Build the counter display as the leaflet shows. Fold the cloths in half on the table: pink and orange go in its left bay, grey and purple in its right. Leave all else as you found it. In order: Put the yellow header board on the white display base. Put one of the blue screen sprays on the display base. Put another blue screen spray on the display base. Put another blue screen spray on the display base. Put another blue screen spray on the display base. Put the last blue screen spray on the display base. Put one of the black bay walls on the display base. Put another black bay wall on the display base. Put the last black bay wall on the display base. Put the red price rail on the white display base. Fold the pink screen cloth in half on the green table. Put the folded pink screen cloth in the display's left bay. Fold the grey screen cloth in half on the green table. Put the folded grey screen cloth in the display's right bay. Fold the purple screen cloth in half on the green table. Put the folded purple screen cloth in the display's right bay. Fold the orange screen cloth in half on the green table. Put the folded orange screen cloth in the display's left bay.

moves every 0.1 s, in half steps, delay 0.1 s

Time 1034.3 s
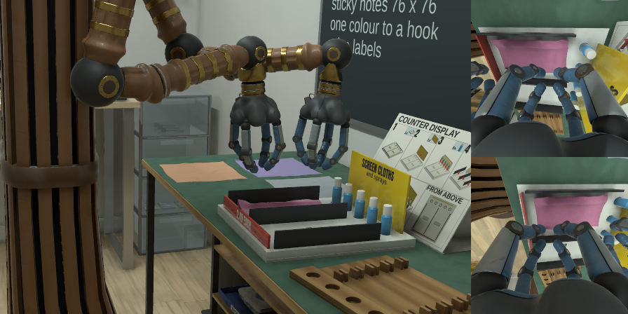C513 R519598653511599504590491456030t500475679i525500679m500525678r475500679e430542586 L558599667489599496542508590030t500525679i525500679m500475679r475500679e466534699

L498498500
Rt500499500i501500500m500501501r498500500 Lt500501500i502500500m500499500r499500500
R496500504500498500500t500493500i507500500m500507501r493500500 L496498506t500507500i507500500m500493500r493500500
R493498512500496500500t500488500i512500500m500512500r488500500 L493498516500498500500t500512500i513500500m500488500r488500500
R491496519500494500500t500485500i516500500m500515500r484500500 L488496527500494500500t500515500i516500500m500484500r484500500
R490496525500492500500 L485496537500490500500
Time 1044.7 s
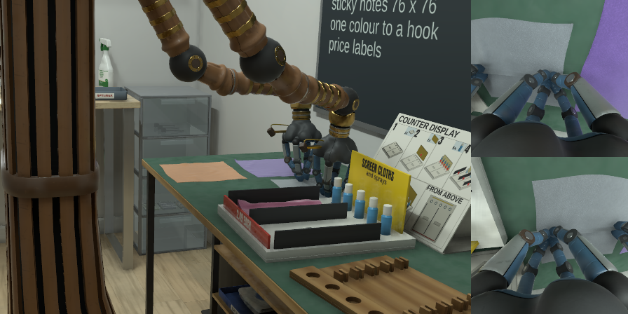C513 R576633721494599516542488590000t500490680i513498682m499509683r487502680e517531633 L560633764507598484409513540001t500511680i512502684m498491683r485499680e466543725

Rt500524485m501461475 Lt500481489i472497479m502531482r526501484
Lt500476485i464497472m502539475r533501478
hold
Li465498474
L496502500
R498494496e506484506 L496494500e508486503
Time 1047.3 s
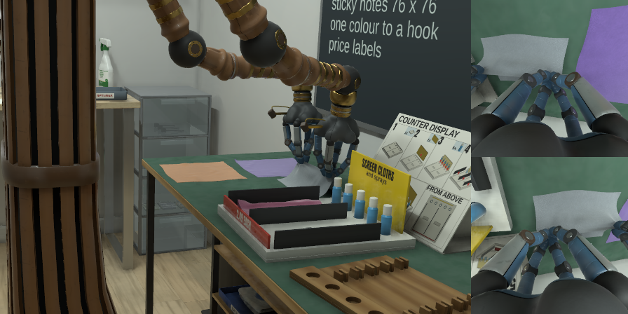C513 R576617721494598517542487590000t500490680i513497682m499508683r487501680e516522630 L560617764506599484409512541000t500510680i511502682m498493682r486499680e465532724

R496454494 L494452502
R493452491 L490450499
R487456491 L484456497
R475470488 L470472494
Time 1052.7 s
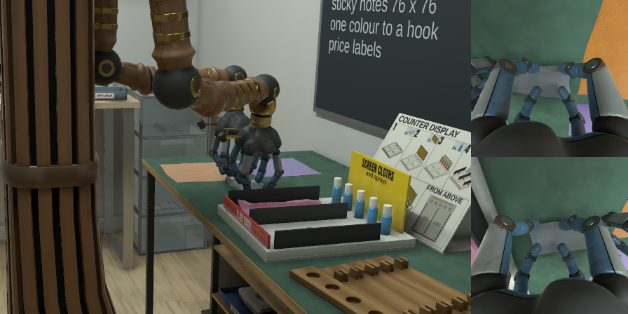C513 R518624706494598516542488590060t500460678i540500678m500540679r460500679e470544604 L505624739506599484409512541060t500540679i540500679m500460678r460500679e408545704

R496488504 L500490494
L500494496
R500496498
hold
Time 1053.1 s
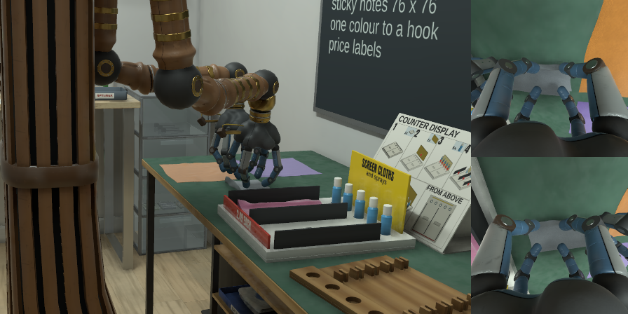C513 R517622707494598516542488590060t500460678i540500678m500540679r460500679e470544605 L505622738506599484409512540060t500540679i540500679m500460678r460500679e408545704

hold
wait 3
R498500500 L500496498
hold
hold
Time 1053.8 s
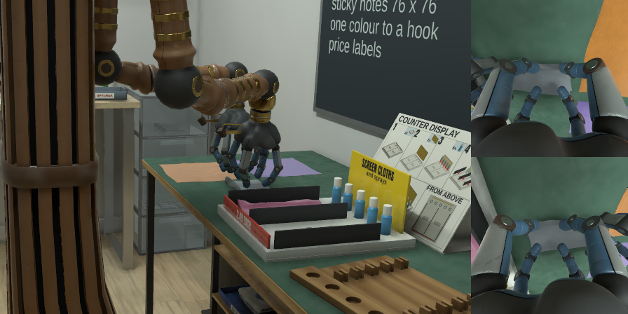C513 R518622707494598516542488590060t500460678i540500678m500540679r460500679e471544605 L506622738506599484409512541060t500540679i540500679m500460678r460500679e408545704

R500498498
hold
R498500498 L498500496
R492506495502500498500 L492506495500500498500
R484514493504500498500 L486514493498500496500
R483522491506500496500 L483520493498498494500
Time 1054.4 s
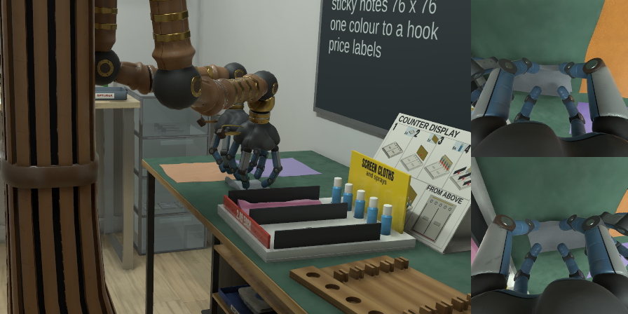C513 R517623707495598517542486590060t500460678i540500678m500540679r460500679e470544604 L505623738506598484409512541060t500540679i540500679m500460678r460500679e407545704

R483526491506498496500 L482526495498498494500
R487526491 L486526495498500494500
R492524493502500498500 L492524495
R496518498 L496518498
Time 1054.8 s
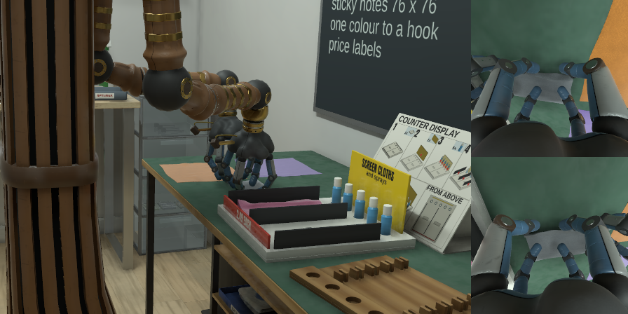C513 R514629705496598520541483590060t500460678i540500678m500540679r460500679e465545602 L502629737510598482410517540060t500540679i540500679m500460678r460500679e403545702

R498512498 L498514498
R500510498 L498510498
R498508498 L498506498
R498502498
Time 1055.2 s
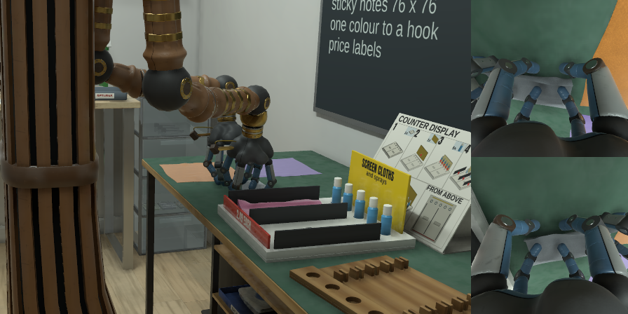C513 R514632705496598521541482590060t500460678i540500678m500540679r460500679e465545602 L502632737510598482410517540060t500540679i540500679m500460678r460500679e403545702

Rt500500501
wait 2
R502500498502500498500t500502500i498500500m500498500r502500500 L500500500500500496500t500497500i498500500m500502500r502500500
R504500496502500496500t500505500i496500500m500495500r504500500 L502502502t500495500i496500500m500504500r505500500
R504502496 L502502504i496500500
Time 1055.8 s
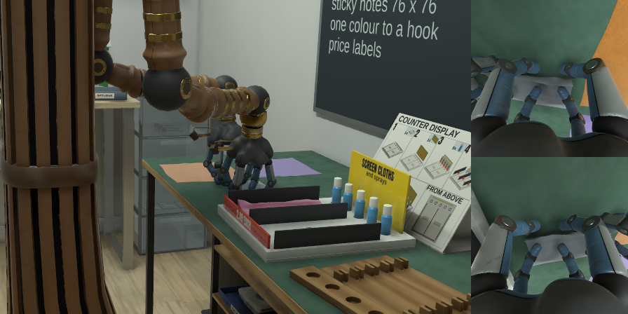C513 R514632705497598521541482590058t500461679i540500678m500540679r461500679e465545602 L502632737511598483410517540058t500539679i540500679m500461678r460500679e402545702

R504502496t500504500i496500500m500495500r504500500 L502500504500500498500t500496500i495500500m500504500r505500500
R506500496t500504500i496500500m500495500r504500500 L502500504t500496500i495500500m500504500r505500500
R506500496t500504500i496500500m500495500r504500500 L502500504t500496500i495500500m500504500r505500500
R504500496t500504500i496500500m500495500r504500500 L502500504t500497500i495500500m500504500r505500500
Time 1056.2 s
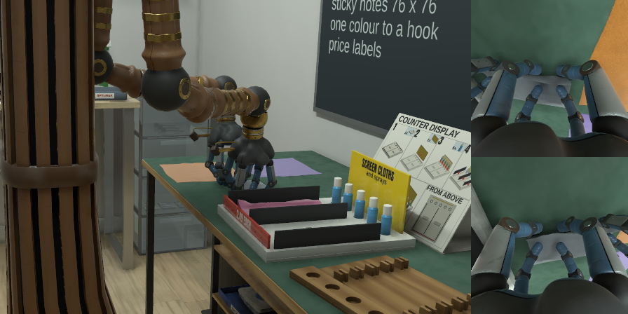C513 R515632705498598521540481590046t500468678i535500679m500534679r465500679e464545601 L502632738512598483410518540047t500532678i535500679m500465679r466500679e403545703

R504500494t500504501i496500500m500495500r504500500 L502500504t500497501i495500500m500504500r505500500
R504500494t500503501i496500500m500495500r504500500 L502500504t500497501i495500500m500504500r505500500
R504500496t500504500i496500500m500495500r504500500 L502500504t500497501i495500500m500504500r505500500
R504502496t500505500i496500500m500495500r505500500 L502502504t500496500i495500500m500505500r505500500
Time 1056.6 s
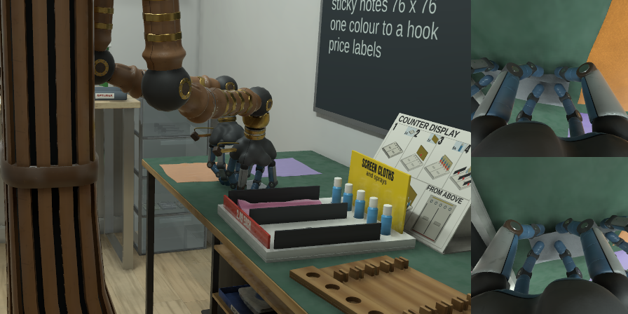C513 R516633704498598521541481589035t500474679i530500679m500528679r470500679e464545601 L503632740512598483410518540037t500527679i529500679m500470679r472500679e404545703

R506500496t500505500i495500500m500495500r505500500 L502502504t500495500i495500500m500505500r505500500
R506500496t500504501i495500500m500495500r505500500 L502500502t500496500i495500500m500505500r505500500
R504500496t500504500i495500500m500494500r505500500 L502500502t500496501i495500500m500505500r505500500
R504500496t500504500i495500500m500494500r505500500 L502500504t500496501i495500500m500505500r506500500
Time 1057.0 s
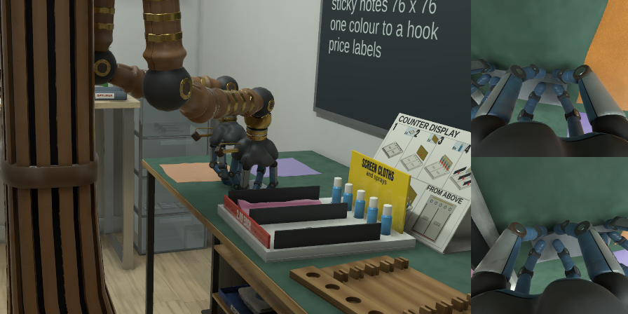C513 R518633703498598521540481590023t500480679i525500679m500522679r475500679e465545601 L503633741512598483410518540026t500521678i523500679m500475679r478500679e405545703

R504500496t500505500i495500500m500494500r505500500 L502500504t500496501i494500500m500505500r506500500
R504500496t500504500i495500500m500494499r505500500 L502500504t500495500i494500500m500505500r506500500
R504500496t500505500i495500500m500494499r505500500 L502500504t500495500i494500500m500505500r506500500
Rt500505500i495500500m500494500r506500500 Lt500495500i494500500m500505500r506500500
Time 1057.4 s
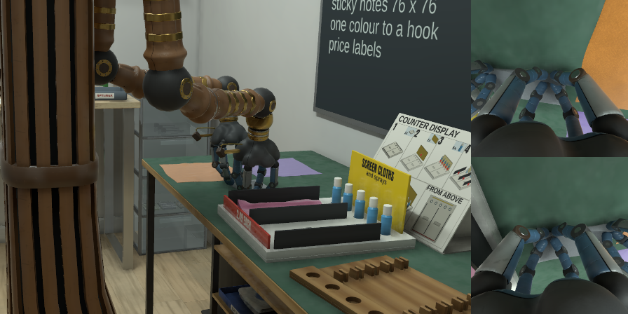C513 R519633703498598521540481590010t500486679i519500679m500516679r481500679e465545601 L504633742512598483410518540014t500515679i517500679m500481679r484500680e406545704

Rt500505500i494500500m500495500r506500500 Lt500495500i494500499m500506500r507500499
Rt500505500i494500500m500495500r506500500 Lt500493499i493500499m500506500r509501499
Rt500506499i494500499m500493501r508499498 L500502498t500492499i492500499m500507499r503501498
Rt500507499i492500499m500492501r503499498 Lt500497498i491500500m500508498r503502497
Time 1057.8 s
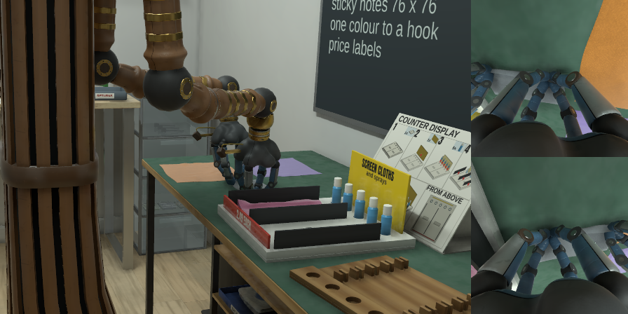C513 R519633703498598521540481589001t500489680i515500680m500511680r485501681e465545601 L504633743512598483410518540007t500512681i512500680m500485680r487498682e406545704

R500502498t500508500i492500499m500491499 Li490500499m500511500
Rt500503498i490500500m500495498 Li490500498m501512499
Ri488501498 Lt500496498m501513496r505503497
Rt500514493i483500490m500483492r516497492 Lt500488494i481499489m501519487r516502492
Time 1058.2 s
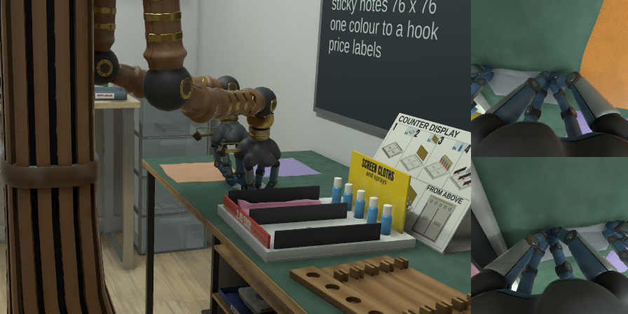C513 R519632703498598522540481589000t500491683i513500683m500508683r483503681e465545601 L504633742512598483410518540005t500512680i511501684m499487685r486498681e407545704

Rt500524489i473500480m501473485r526499485 Lt500481489i470499481m501530478r526502484
Rt500529484i464500471m502465476r534499477 Lt500475484i463499473m502537471r533502477
Ri465499473 Lm503536473
Rt500528483r534497477 Li464499474
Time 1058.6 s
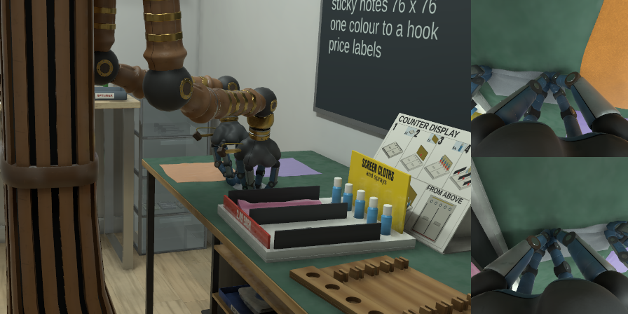C513 R519633703498598521541481589000t500493682i511501682m498505682r485503681e465545601 L504633742512598483410518540002t500511680i509501683m497489682r487497680e407545704

Lt500477485
Rt500528483
R498500498 L500496498
R498494498 L498492498
R500486500 L500484500502500502500
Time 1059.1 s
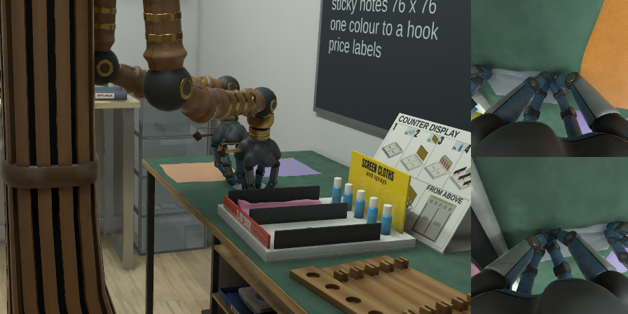C513 R519632703498598521540481590000t500492683i511501682m498505681r485502681e465545601 L504632742512598483410518540002t500510680i509501683m498489682r487497680e407545704

R502480500498502502500 L500478500
R502476500496502504500t500528483i466499475m502466478r533498478 L502474498500500504500t500480488i469499479m502531479r527503482
R504472500496500506500t500521488i474499483m502475485r525498485 L504472498499500508500t500486492i478499487m502522486r519503489
R504472500496498506500t500516492i481499488m502482491r519498490 L506470500501500508500t500487493i479499488m502520487r518503490
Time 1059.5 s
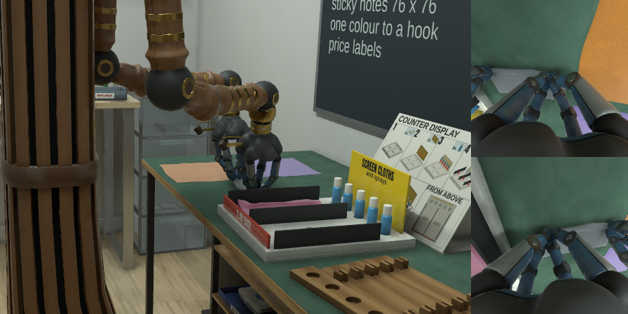C513 R520628703496598519542484589000t500492683i511501682m498505681r485502681e466545602 L505628743510598483410516540002t500510680i509501683m498489682r487497680e407545704

R504474500496500504500t500517491i480499487m502482490r519498489 L506474500502502506500
R502482500496500502500t500517491i480499488m502482491r519498490 L502484498502500504500t500488493i480500488m502520488r517503490
Lm502521488
hold
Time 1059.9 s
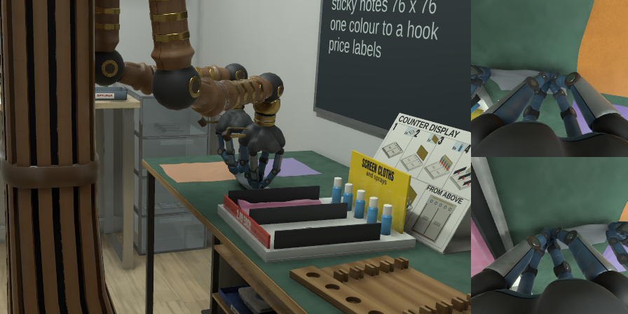C513 R521623703494598517542487590000t500492683i512501682m498506682r484502681e469544603 L506623743506599484409512540003t500510680i510500683m498488682r487497680e410545705

L498498498
R498498498
L500498498
hold
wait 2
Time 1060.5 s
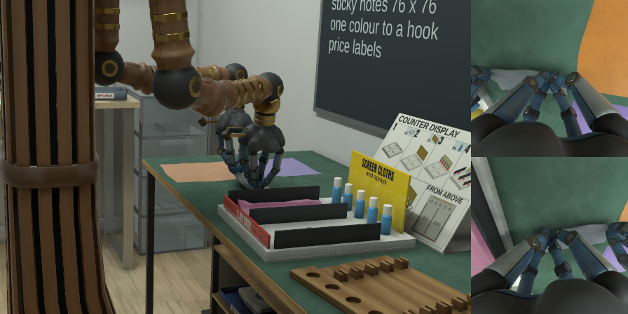C513 R521623703494598517542487590000t500492683i512502682m498506682r484502681e470544604 L506623743506599484409512540003t500511680i510500683m498488682r487497680e410545705

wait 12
R500492498 L500490498500502500500
R500482498 L502482498
R502474498500502500500 L504474500500502500500
R502466498500504500500 L506466500500502500500
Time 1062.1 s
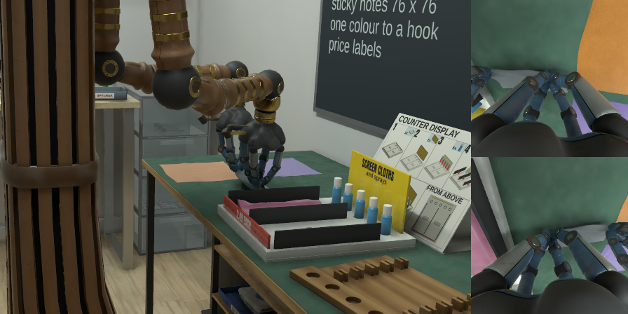C513 R521621703494598517542487590000t500492683i512502682m498506682r484502681e470544604 L506621743506599484409512541003t500511680i510500683m498488682r487497680e410545705

R500458494500506500500 L508456499500506500500
R499450492500508500500 L512450497500510500500
R495446488500516500500t500517491i478498487m502479489r520498489 L517448493500514502500t500487492i478500487m502522487r519503489
R491448483500522500500t500520489i475498484m502476486r523498486 L519448489500520502500t500484491i475500485m502525485r522503487
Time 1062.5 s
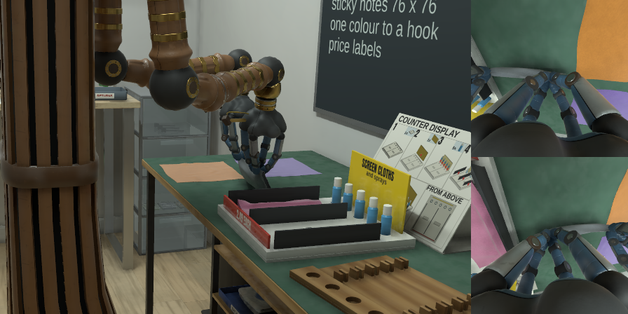C513 R521609702496598517549487586000t500492683i512502682m498506682r484502681e467545602 L509610743504599484413512548003t500511680i510500683m498488682r487497680e413546706

R488458479498524500500t500522488i472498482m502473484r526498484 L521456486502524500500t500482490i472500483m502528482r524503485
R486466479498524500500t500524486i469499480m502470482r529498482 L521466486502526500500t500484491i474500484m502526484r522503486
R484472479498524500500t500527484i467499477m502468479r532498479 L523472486500524500500t500486492i477500486m502523486r520503488
R486478479498524500500t500529483i464499475m502465477r534498477 L525476484500524500500t500488493i480500488m502520488r517503490
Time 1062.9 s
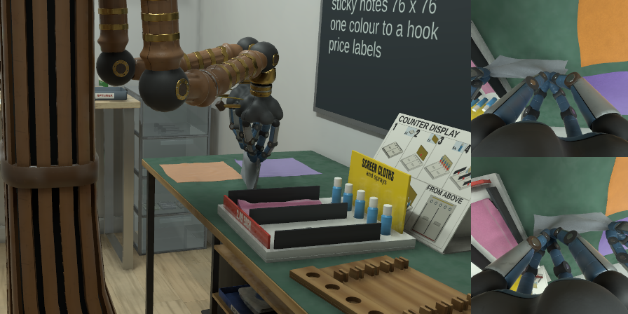C513 R518602698499598517562487577000t500492683i511501682m498505681r485502681e463545600 L513602740502599484422511562002t500510680i510500683m498488682r487497680e417546707

R485482481498524500500 L523480482502524502500
R485486481498524500500t500528483 L524482480502524500500
R485486481498524502500t500526485i467499478m502467479r531498480 L522486478502526500500
R485488481498524502500t500525486i469499479m502469481r529498481 L522488476502526500500
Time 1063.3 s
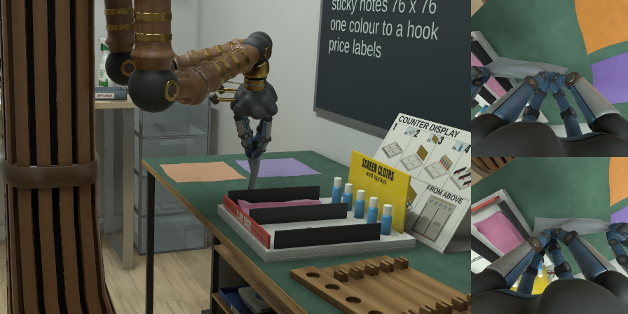C513 R516598694502599516576488564000t500493683i511502682m498506682r485503681e458545598 L519598736499599485435510575002t500510680i510500683m498488682r487497680e424545708

R487490481498526500500t500526485i467498478m502467479r531497480 L524488476502524500500
R487490481498526500500t500525486i469498479m502469481r530497481 L522490474500524500500
R487490481498524500500t500526484i467498477m502467479r532498479 L522490472500524498500
R487492483498524500500t500525486i469499479m502469481r530498481 L522490472502524498500
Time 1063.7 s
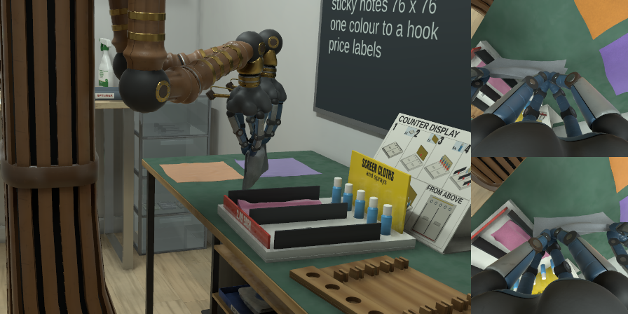C513 R513596690504599514587490548000t500492683i511501682m498506682r485502681e453545596 L524596731496599487451510586002t500510680i510500683m498488682r487497680e429545709

R487492483498524500500t500526484i467499477m502467479r532498479 L522492470502524500500
R487494483498524502500t500524487i470499480m502470482r529498482 L523492468502526500500
R489494483498524500500t500526484i467499477m502467479r532498479 L523492466502526498500
R491492483498524500500t500524486i470499480m502470482r529498482 L523494466500524498500
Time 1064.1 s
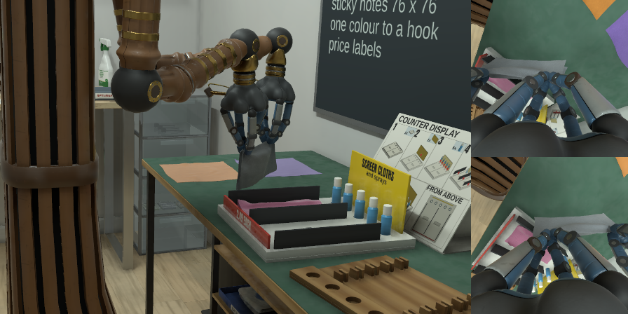C513 R510594686506599512595490529000t500492683i511501682m498505682r485502681e448545594 L530595723494599490471508595002t500510680i510500683m499488682r487497680e434544708

R491494481498524500500t500523487i472499481m502472483r527498483e480498500 L523494464500524498500
R493494481500524500500t500520489i476499484m502476486r523498486 L523492462500524498500
R493494481500526500500t500518490i478499486m502479488r521498488 L523492460500524500500
R493494481500526500500t500517492i480499489m502481490r519498490 L525494460500524500500
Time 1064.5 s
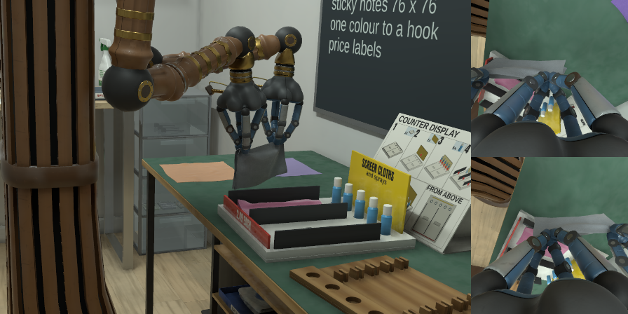C513 R509593683508599510599491512000t500492683i512501682m498506682r485502681e444545593 L534593716493599491487508599002t500510680i510500683m499488682r487497680e437543708

R495494482500524500500t500519490i477498486m502477487r522498487 L525494460500524498500
R497494484500524500500t500521488i473498483m502474485r525498485 L523494458500524498500
R499496484498524500500t500517491i479498488m502481489r519498489 L523492456500524500500
R499496484498524500500 L523492456500526500500
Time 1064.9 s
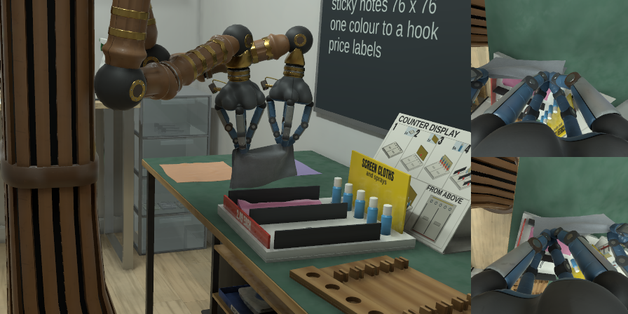C513 R509592679509599508599491493000t500492683i512501682m498506682r485502681e441544592 L540593707491599493506508600002t500510680i510500683m499488682r487497680e443542707

R501494482500524500500 L524494454500526500500
R504494480500524500500t500519490i478499487m502480489r521498488 L524494450500524500500
R506496476500524500500t500518491i479499488m502482490r519498489 L526494446500524498500
R508496471500524500500 L526496442498524498500
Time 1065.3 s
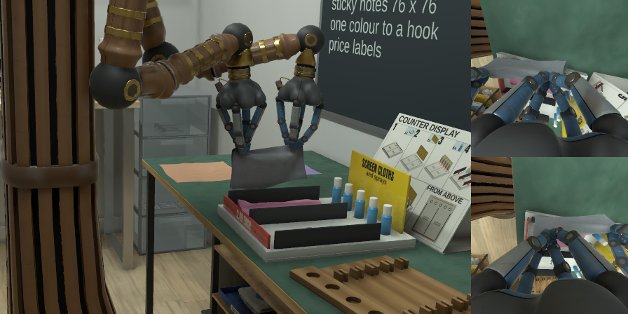C513 R510591675511599506596491475000t500491683i512501682m498505681r484501681e438544592 L546591696489599495525508597002t500510680i510500683m499488682r487497680e450540706

R513496463500520500500 L527498438498520500500
R517498455500516498500 L527496434500514498500t500487492i478500487m501522487r519503489
R520502449500512498500 L527498432500510498500t500488493i479500488m501521488r517503490
R520504447498508500500 L525502436498508500500t500486492i476500486m501524486r520503488e534484476
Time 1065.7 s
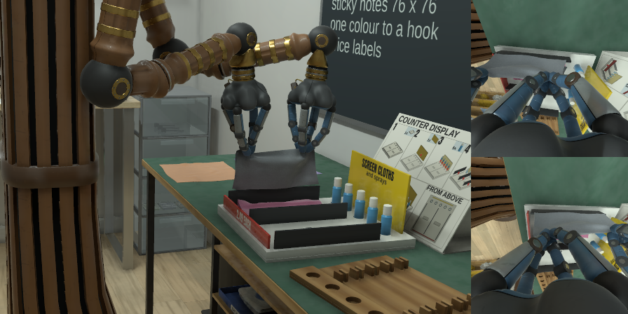C513 R513591666512599505592491461000t500491683i512501682m498505681r484501681e433543591 L552591682489599496538508592002t500510680i510500682m499488682r487497680e457538703

R520504449498506500500 L522504442498506500500t500487493i478500487m501522487r519503489
R517504455 L520504449500504498500t500485491i475500485m501525484r522503487
R515504463500502500500 L515502461500502498500t500483490i472500483m501528482r524503485
R510504469 L511502467t500484491i474500484m501526484r522503486
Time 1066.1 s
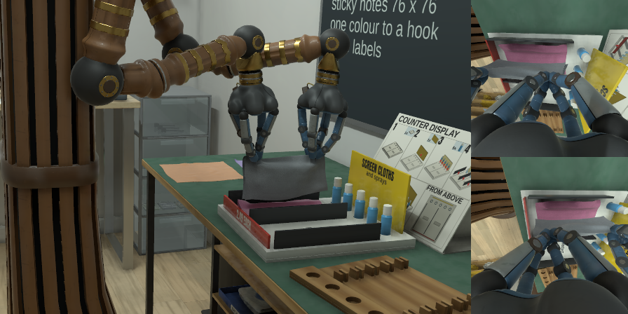C513 R518592656512599504590491458000t500491683i512500682m498505681r484501681e429542590 L557592670489599497542508590002t500510680i510500682m499488682r487497680e464534698

R506502476 L508502475t500488493i480500488m501520488r517503490
R505500482 L505500484
L501500492
hold
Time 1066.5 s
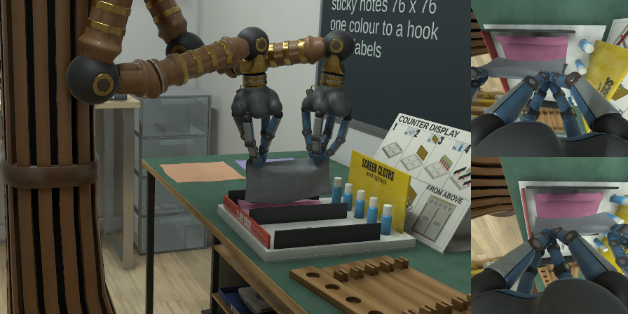C513 R520593651511599505590492457000t500491683i512500682m498505681r484501681e427541589 L559593665489599497542508590002t500510680i510500682m499488682r487497680e467533696

hold
hold
R498500500
hold
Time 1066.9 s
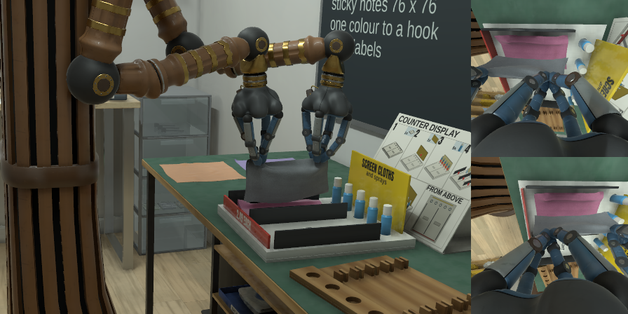C513 R520593651511599504590491457000t500491683i512500682m498505681r484501681e427541589 L559593665489599496542508590002t500510680i510501682m499488682r487497680e467533696

R496500502 L498498502500502500500
hold
L498498502
hold
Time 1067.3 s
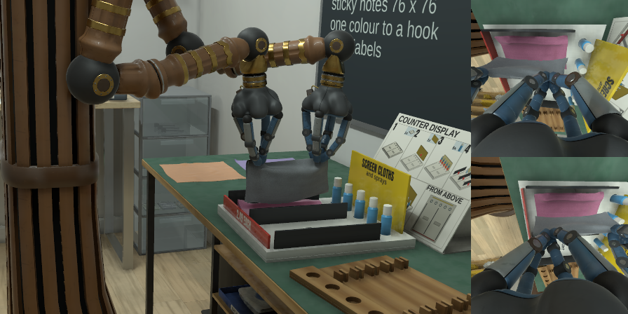C513 R520593651512599504590491457000t500491683i512500682m498505681r484501681e427541589 L559593665489599497543508590002t500510680i510501682m499488682r487497680e467533696

hold
hold
hold
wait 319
R500502498 L498500498
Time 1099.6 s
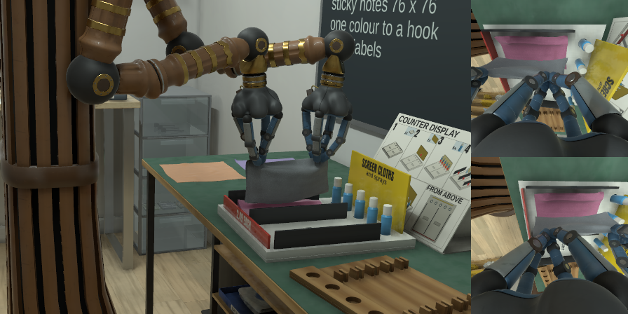C513 R519593651512599504590491457000t500490683i512500682m498504681r484501681e427541589 L559593665489599497543508590002t500510680i510501682m499488682r487497680e467533696

R500504494 L498504494
R501508488 L501508488
R503510484498502498500 L503510484
R505512480 L505510480498500498500
